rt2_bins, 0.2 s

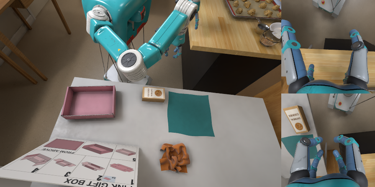R 412 -166 975, 0 1 -100, 50 86 0, 43, tips 0 -28 123, 28 0 124, 0 28 123, -28 0 123. L 402 123 975, 0 1 -100, -94 35 0, 126, tips 0 72 123, 96 0 109, 0 -73 123, -92 0 112. Base. Camera 488 -710 1488, -18 43 -88, 89 46 5

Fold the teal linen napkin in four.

0 129 128 128 128 128 128 169 128 128 128 128 128 128 128 128 128 128 128 128 129 128 128 128 128 128 0 128 128 128 128 128 128 128 128 128 128 128 128 143 128 127
